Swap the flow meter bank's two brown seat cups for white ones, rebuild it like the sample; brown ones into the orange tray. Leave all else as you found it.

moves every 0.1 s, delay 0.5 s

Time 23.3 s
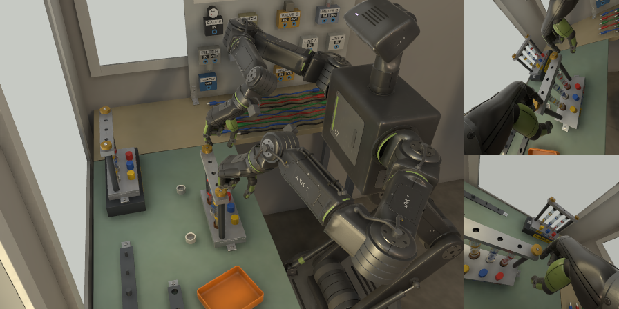C538 R490688501496600500400496502025t515519624i515575626m506543574r490540566l478539560e506640576 L503689453497600502585504448026t515481624i515424625m506456574r490460566l479461560e566652375

R519498496i501493499 L514498489
R516498511i500499500 L518498503i500501500
R510499521 L518499514
R501500527 L514499524
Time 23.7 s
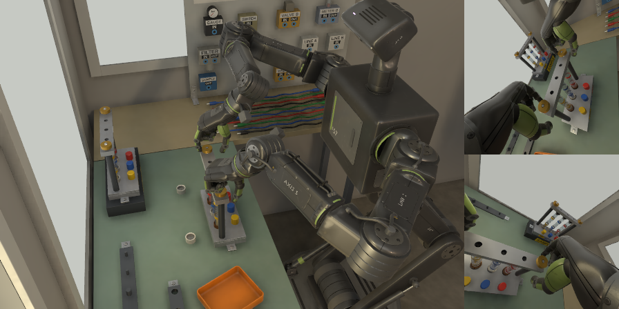C538 R486688493496600500400496503029t515519624i514581626m506543574r490540566l478539560e504640570 L495689448497600502585504447028t515482624i515421626m506456574r490460566l479461560e565652376

R493500528i498503500 L508499530i501497500
R486501520i498507500 L497500526i501493500
R482501507i498509501 L487500515i500495500
R485500490i499504500 L483500498i500499500
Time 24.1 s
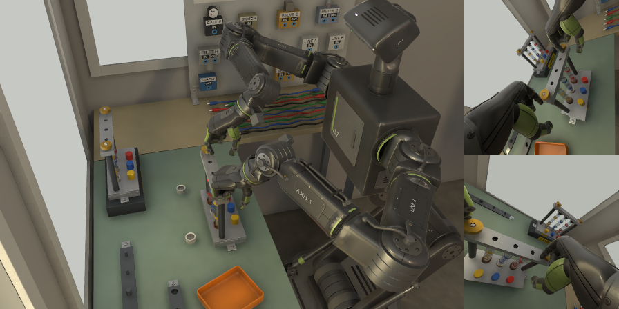C538 R493688492496600500400496502025t515519624i516573625m506543574r490540566l478539560e504639566 L501689443496600502585504448025t515482624i514426625m506456574r490460566l479461560e571653373

R492499478i500499500 L483499485
R501498474 L489499478
R509497475i502495500 L495499475i499503500
R515498484i502492500 L505499479
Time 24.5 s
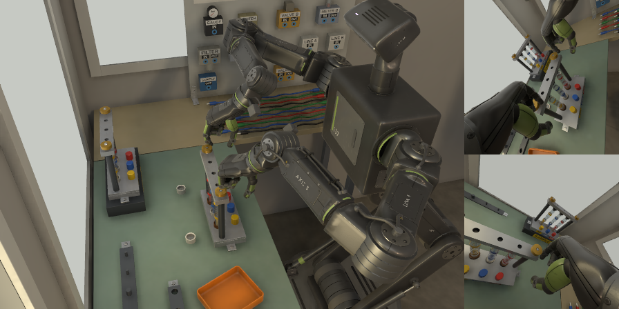C538 R489688501496600500400496502026t515519624i515576625m506543574r490540566l478539560e506641576 L502689454497600502585503447026t515482624i515424625m506456574r490460566l479461560e564652376

R518498496i501493500 L514498488i500505500
R516498511i500498500 L519498503i500501500e511496495
R511499522i500501500 L519498515
R502500527 L514499524
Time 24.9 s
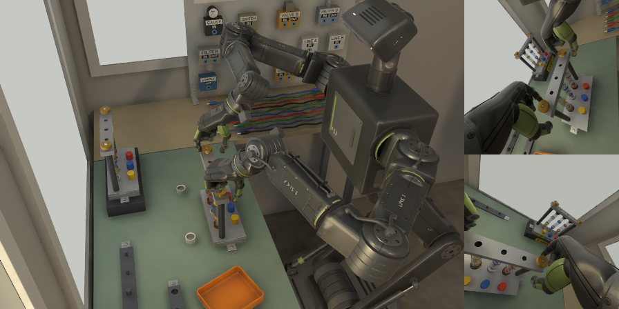C538 R487688492497600500400497503028t515519624i514580626m506543574r490540566l478539560e503640567 L495690446497600502585503447028t515482624i515421625m506456574r490460566l479461560e566653375

R493500527 L507500529i501496501
R485501520i498506500 L496500525i501493501
R482502507i498508500 L487500514
R485500490 L483500498i500499500
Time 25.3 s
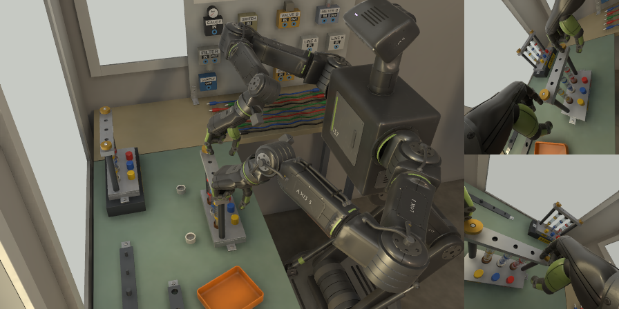C538 R494687493496600500400496502024t515519624i516572625m506543574r490540566l478539560e504639568 L502689444496600502586504448024t515482624i514428625m506457574r490460566l479461560e571652372

R491498478i500501500 L483499486i500501500
R501498474i500499500 L489498479i499501500
R509498475i501495500 L496499475i499503499
R516498484i501493500 L506499479i499506499
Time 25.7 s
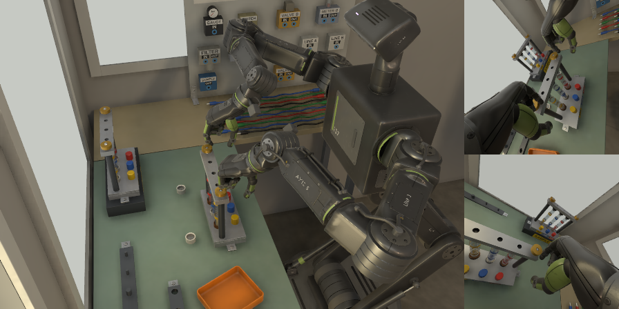C538 R489688501496600500400496502026t515519624i515575625m506543574r490540566l478539560e506641576 L502689454497600502585503448026t515482624i516424626m506456574r490460566l479461560e564652376

R518498497i501493500 L514498489
R515498511i500498500 L518498503i500501500
R510499522i500501500 L518499515
R502500527i500501500 L514499524e494495503
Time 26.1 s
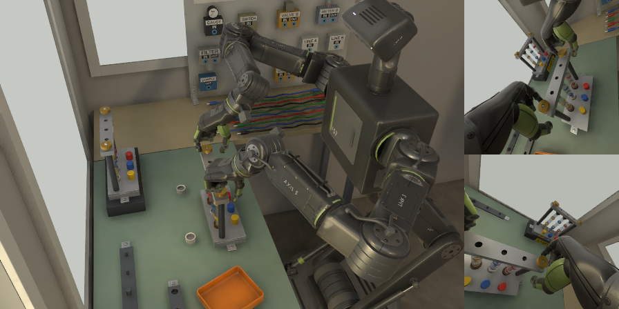C538 R486688493496600500400496503028t515519624i514581625m506543574r490540566l478539560e504641570 L495689448497600502585503447028t515482624i515421626m506456574r490460566l479461560e565653376

R494500528i499504500 L507500528i501496501e486493508
R486501519i498507501 L495500524i501494501
R481501506i499507501 L486500514i500496501
R479500490i500501500 L478499501i500499500
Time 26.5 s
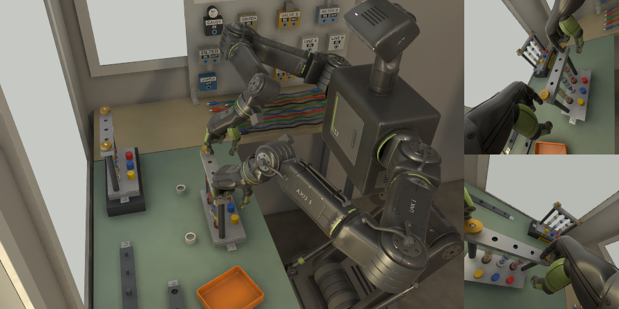C538 R494687493496600500400496502024t515519624i516572625m506543574r490540566l478539560e504640568 L502689444496600502585504448024t515482624i514428624m506457574r490460566l479461560e571653372

R479498481i500499500 L474499494
R488498485 L483498495i500501500
R497498495i500499500 L495498498
L501498501
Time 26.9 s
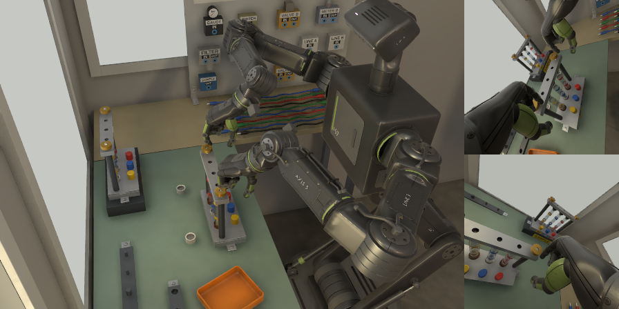C538 R489688501496600500400496502026t515519624i515577625m506543574r490540566l478539560e506642576 L501689454497600502585503448026t515482624i516424626m506456574r490460566l479461560e564651376

hold
hold
hold
Rt500505500i500495500 L501500500t500496501i500506500
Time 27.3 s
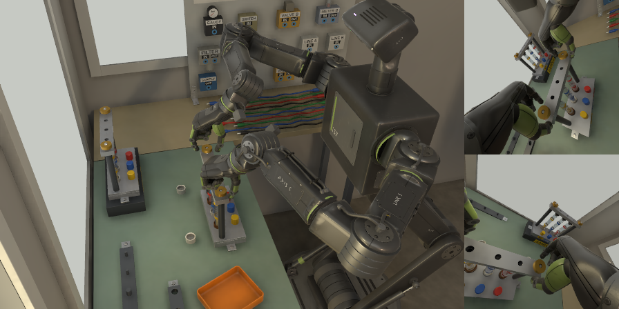C538 R483688495497600501400497502026t515519624i515576625m506543574r490540566l478539560e504642572 L493689452497600502585503448026t515482624i515424626m506456574r490460566l479461560e561652378

hold
R501499501i500495500 Lt500496500i500506500
Rt500504500i500495500 L502499501t500494500i500506500
Ri500495500 Li500506500
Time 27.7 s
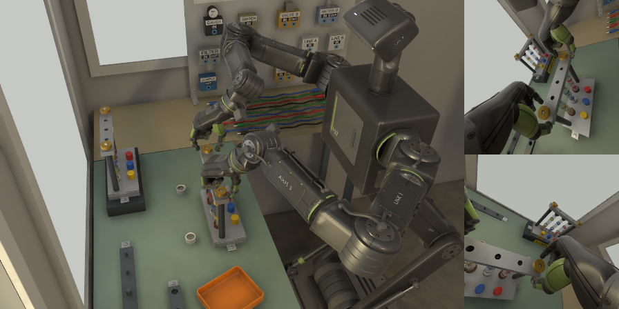C538 R483687495496600500400496502026t515519624i515576625m506543574r490540566l478539560e504642572 L494689452497600502585504448026t515482624i515424626m506456574r490460566l479461560e561652378

Rt500504500i500495500 Lt500495500i500506500
Rt500504500i500497500 Lt500498499i500503499
Rt500500499 Lt500492498i500509497m500500499r500500499l500500499
Rt501505499i501493498m500500499r500500499l500500499 Lt501487496i502514495m500500497r500500497l501500497
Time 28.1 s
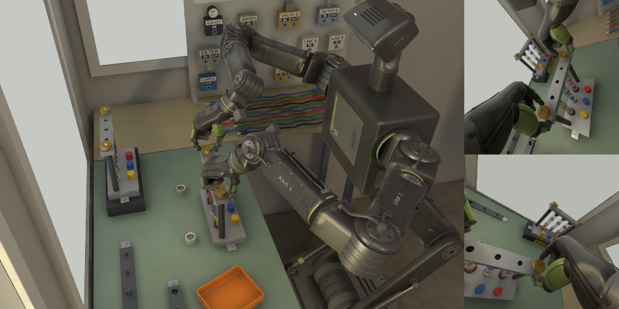C538 R483687495496600500400496502018t515524624i515570625m506543574r490540566l478539560e504642572 L494689452497600502585504448017t515476625i516432626m506456574r490460566l479461560e561652378

Rt501511497i502487496m500500497r500500497l501500497 Lt501484496i502517495
Rt501515496i502484495m500500497 Lm500500497r500500497l501499497
Rt501515496m500500497r500500497l501501497 Lt501484496m500500497r500500497
Rm500500497r500500497l501500497 Lm500500497r500500497l500500498
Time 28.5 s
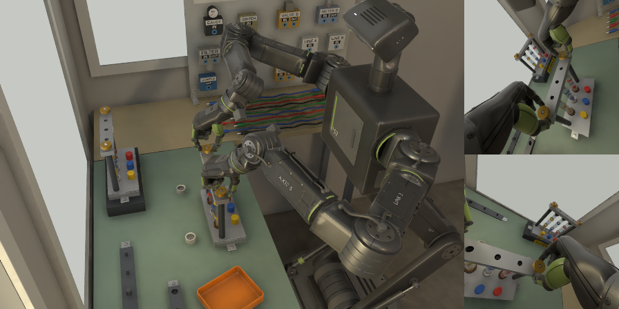C538 R483687495496600500400496502014t515526625i515568626m506543574r490540566l478539560e504642572 L494689452497600502585504448014t515474625i515433626m506456574r490460566l479461560e561652378

Rm500500497r500500497l500500498 Lm500500497r500500497l500500498
Rm500500497r500500497l500500498
Rm500500497r500500497l500500498 Lm500500497r500499497l500499498
hold
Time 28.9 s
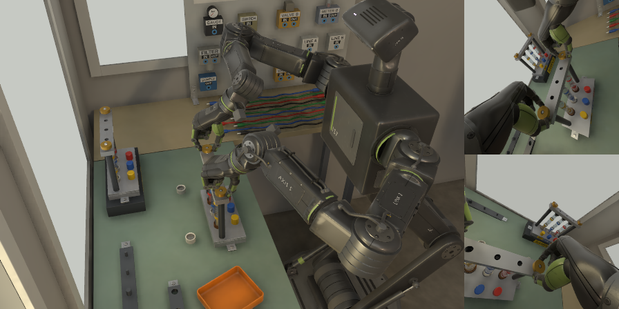C538 R482687495496600500400496502012t515527624i515566625m506543571r490540563l479539557e504642572 L494689452497600502585504448013t515473624i515435625m506456571r490460563l479460556e561652378

Rm500500497r500501498l500501498 Lm500500497l500499498
Li503516495r500499499
hold
Rm500501499r499501499l500501499 Lt500485496m500499499r499499499l500499499
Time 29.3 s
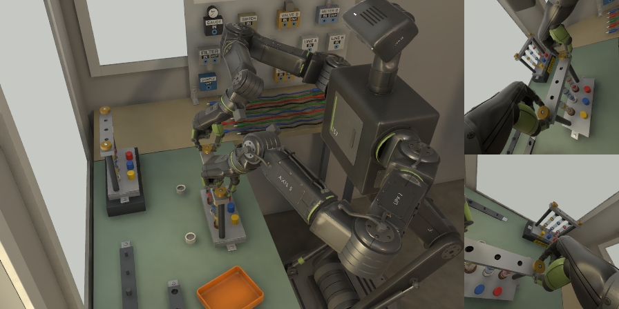C538 R483687495496600500400496502012t515527624i515566625m506543567r490540559l479540554e504642572 L494689452497600502585504448013t515473624i515434625m506456567r490460559l479460553e561652378

hold
R502499501500489500500
R502499501500470500500m500501499r500502499 Lr500498499
R502499501500457500500e512510541 L501499501500490500500
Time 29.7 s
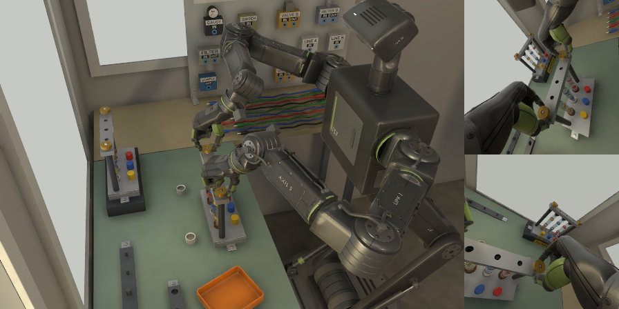C538 R483687495496600500400496502012t515527624i515566625m506544564r491541557l479541552e504642572 L494689452497600502585504448013t515473624i515434625m506456564r490459557l478459552e561652378

R502499501500454500500 L501499501500472500500
R502499501499454500500 L501499501500460500500
R501499501499454500500 L501499501500455500500e478483519
R501498501499459501500 L502499501500454500500
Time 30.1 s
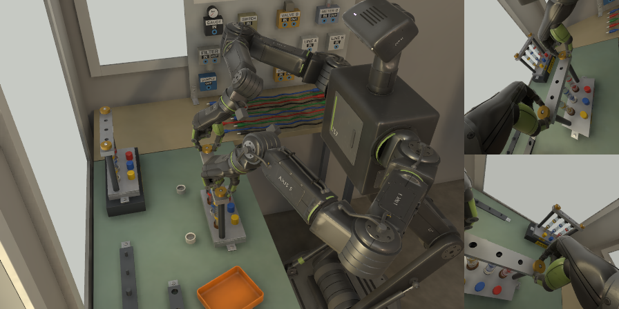C538 R483688495496600500402496482013t515527624i515566625m506545563r490542556l478541551e505644577 L494689452497600502585504448013t515473624i516434625m506455563r490458556l478458551e561652378

R501496501499475501500 L502499501500453500500
R501495500 L502498501500456500500e471485533
L502496501500473500500
L502495501t503485496
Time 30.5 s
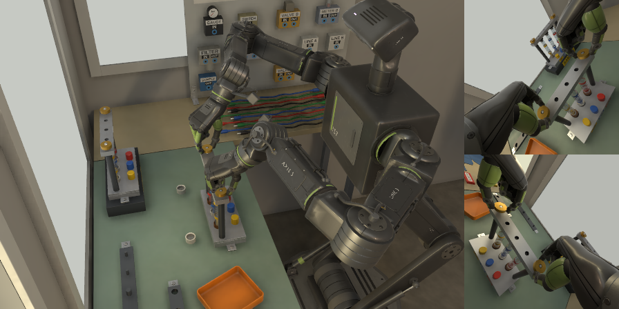C538 R483688495497600498428497430013t515528624i515566625m506545562r490543556l478541551e510648588 L494689452497600500599503488013t514473624i516434625m506455563r490457556l478458551e558649381

L502497500500499500500
hold
hold
R501498501 L502498501
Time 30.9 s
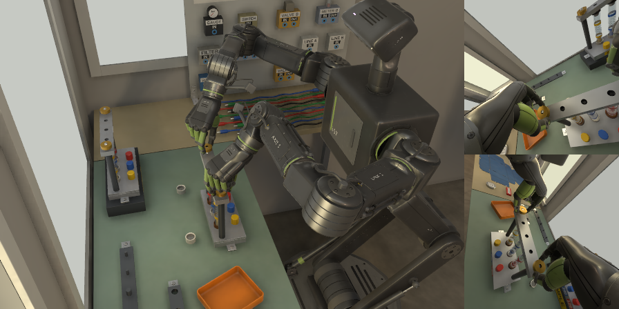C538 R483686496497600497453496412013t515528624i515566625m506545562r490543556l478541551e511651592 L493689452497600498586504551013t514473624i516434625m506455563r490457556l478458551e545641395

R501492500 L502492501
R501485501 L502485500
R499484506500502500500 L501484494500503500500
R495489513500505500500 L499488487500506500500
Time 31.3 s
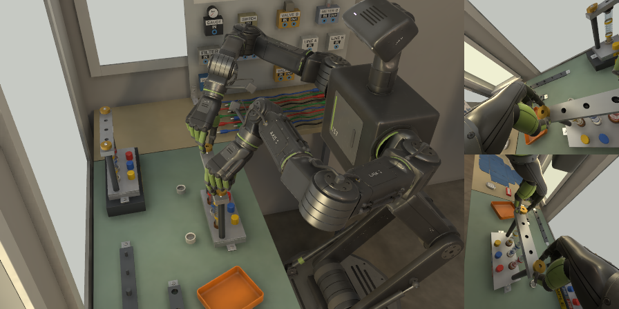C538 R483686495497600497452496412013t515528624i515566625m506545562r490543556l478541551e511651592 L494688452497600497585504552013t516473624i516434625m506455563r490457556l478458551e545641395

R490500521500508500500 L496497478500509500500
R487512527500511500500 L493507471500512500500
R488525526500512500500 L492519470500515500500
R492534523500512500500 L492527473500517500500
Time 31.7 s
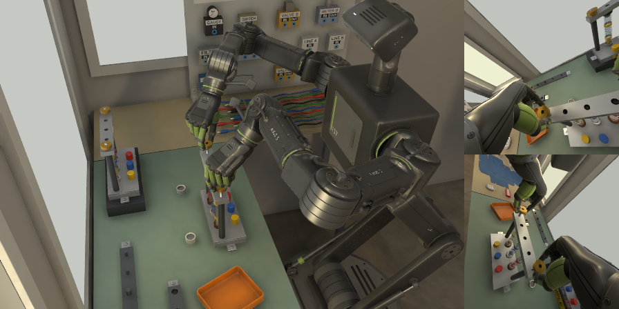C538 R483683496497600497452496412013t515528624i515566625m506545562r490543556l478541551e511650592 L494685452497600497585504552013t516473624i516434625m506455563r490457556l478458551e545640395

R497542518500512500500 L492533480500518500500
R501546514500512500500 L491535487500517500500e515520486
R502549511500512500500e505516507 L491537493500517500500e510518491
R503549510500511500500e503515505 L491538496500518500500
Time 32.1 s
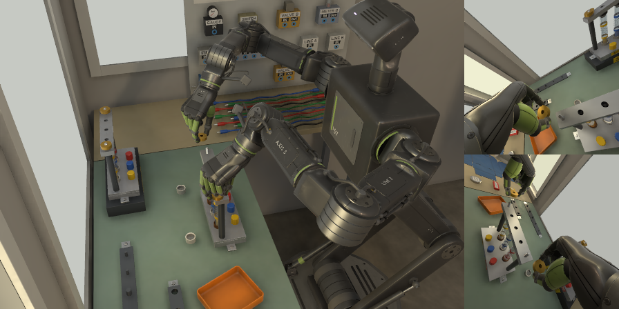C538 R477687507497600497439496421013t515528624i515566625m506545562r490543556l478541551e516652600 L490687441497600498593504535013t516473624i516434625m506455563r490457556l478458551e555644384

R504547508500510500500 L492539497500518500500t500485496
R504544507500509500500 L492539497500517501500
R503537505500507500500 L492540497500516501500
R502530504500504500500 L492539498500514500500
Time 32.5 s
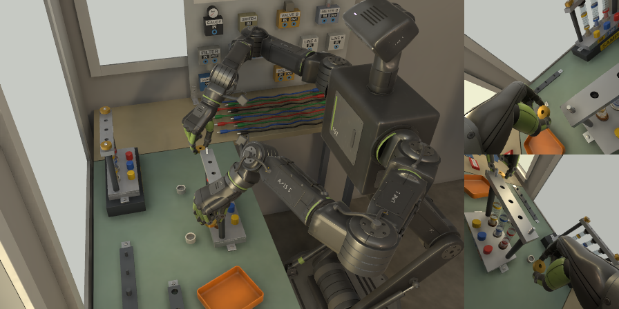C538 R476707513497600497426496433013t515528624i515566625m506545562r490543556l478541551e520660605 L486702435497600499599503510013t516473624i516434625m506455563r490457556l478458551e561654378

R501521502500502501500 L494534499501511500500e496512503
R501514500 L496528500501508500500
R501506500 L498520500500504501500
L501514500
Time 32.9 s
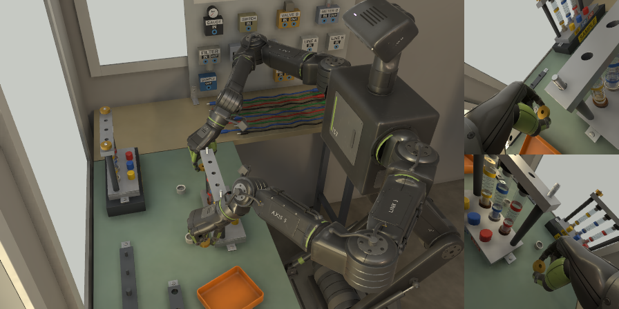C538 R477724516497600497418496443013t515528624i515566625m506545562r490543556l478541551e520666605 L483718434497600500599503487013t515473624i516434625m506455563r490457556l478458551e563661376

L501505500
L501501500
R501499500
hold
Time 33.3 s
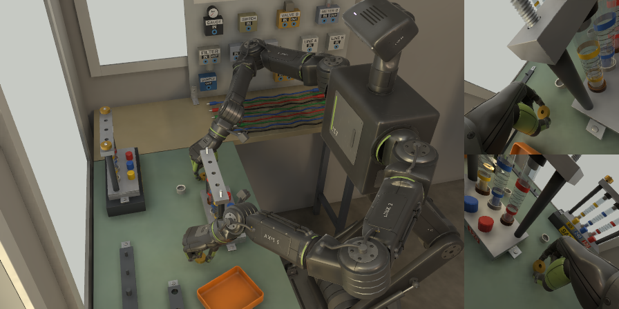C538 R477733517496600497417495445013t515528624i515566625m506545562r490543556l478541551e520670605 L480732433498600501596503472013t515473624i516434625m506455563r490457556l478458551e562666377

L501498500
hold
hold
hold
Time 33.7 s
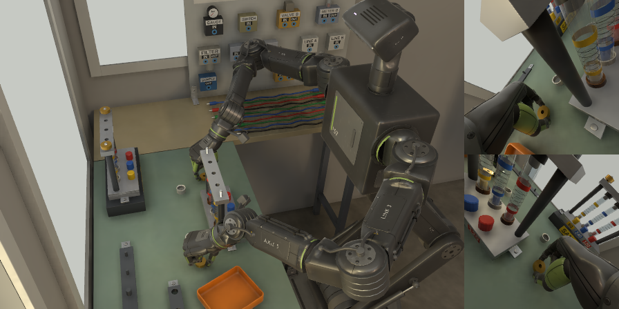C538 R477733517496600497417495445013t515528624i515566625m506545562r490543556l478541551e520671605 L480735433497600501596503472013t515473624i516434625m506455563r490457556l478458551e561669378

R501499500t500507498i501492498 L501499500t501492498i501508498
R501499500500499500500t499500500i500499500 L501499500500499500500t499500500i500501500
Rt500498500i500502500 Lt500502500i500498500
R501498500500501500500t500496500i500504500 L501498500500501500500t500504500i500496500
R501494500t500493500i500507500m500499503r500499502l500499501 L501491500t500508500i500492500m500501503r500501502l500501501
R501489500500500500500t500493500i500507500m500499506r500500504l500499504 L501482499m500501506r500504504l501503503
R501486501i500504500r500499504l500499503 L505473495t500504500m500500506r500501505l500501504
R501485500m500500506r500497504l501499505 L511468490m500500506r500501503l500501503
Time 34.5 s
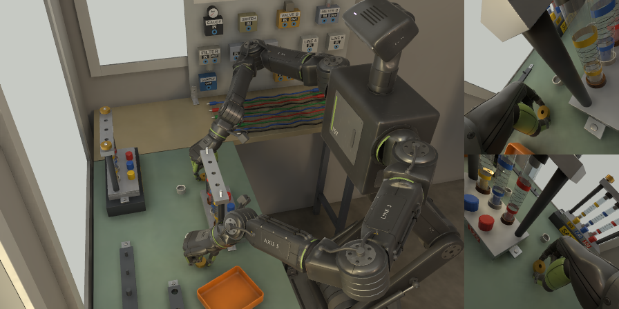C538 R477733517496600497417495444015t515526624i515567625m506545562r490543556l478541551e520670605 L480735433497600501596503473015t515474624i516433626m506455563r490457556l478458551e561669378

R501489500m500500505r500498504l501499504 L515467485m500500505r500499504l500499504
Rm500499505r500498504l501499504 L516471484l501501504
Rr500500502l500500502 L514478486m500500502r500499503l501501504
Rr500500502 L510483490r500500502
